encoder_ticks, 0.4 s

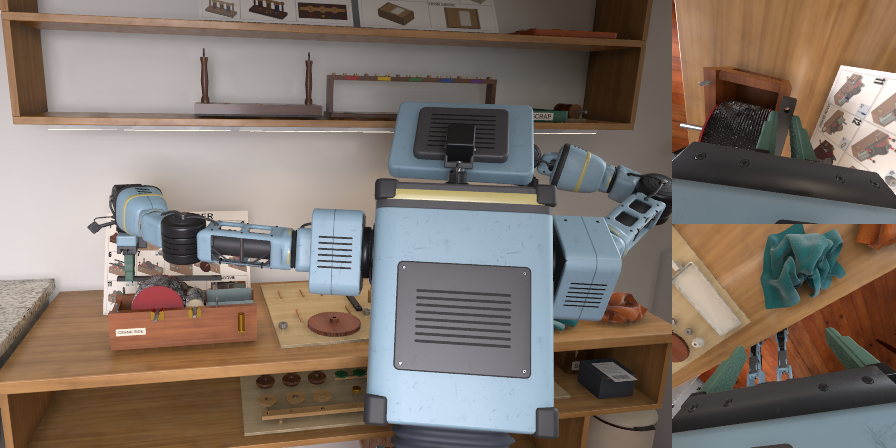R joints 138 49 -85 119 -64 102 -106, 381 -204 280, 0 0 -100, 0 -100 0, 110. L joints 99 98 -67 56 85 -97 -114, 248 816 155, -2 4 -100, 95 30 -1, 17. Torso joints 432. Base. Camera -1116 146 654, 97 9 -24, 10 -99 2
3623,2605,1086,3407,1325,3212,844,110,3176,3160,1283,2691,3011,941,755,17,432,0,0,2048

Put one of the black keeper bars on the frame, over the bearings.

3623,2605,1086,3407,1325,3212,844,110,3169,3174,1260,2708,3035,962,762,0,432,0,0,2048
